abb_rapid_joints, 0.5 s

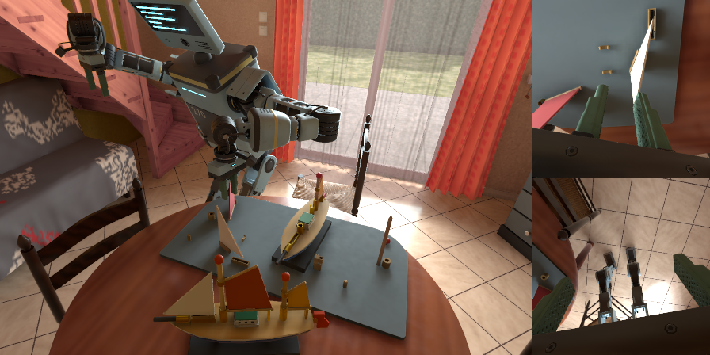R joints 134 24 -73 86 -72 115 -111, 476 -114 462, 0 0 -100, 0 -100 0, 110. L joints 77 92 -49 124 93 -93 128, 348 448 228, -2 2 -100, 100 9 -2, 30. Torso joints 431. Base. Camera 858 1113 779, -61 -60 -51, -71 70 1
T_ROB_R: MoveAbsJ [133.8,23.7,-72.9,85.9,-72.1,115.3,-111.2], vmax, fine, tool0;
T_ROB_R: g_MoveTo 110.0;
T_ROB_L: MoveAbsJ [76.6,92.0,-49.3,124.4,92.5,-93.5,128.1], vmax, fine, tool0;
T_ROB_L: g_MoveTo 29.9;
Set_torso [430.9];
Set_base [0.0,0.0,0.0];

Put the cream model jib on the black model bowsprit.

T_ROB_R: MoveAbsJ [133.7,23.7,-72.9,85.9,-72.1,115.2,-111.2], vmax, fine, tool0;
T_ROB_L: MoveAbsJ [76.3,84.7,-48.9,120.3,89.6,-95.0,123.8], vmax, fine, tool0;
Set_base [0.0,0.2,0.0];
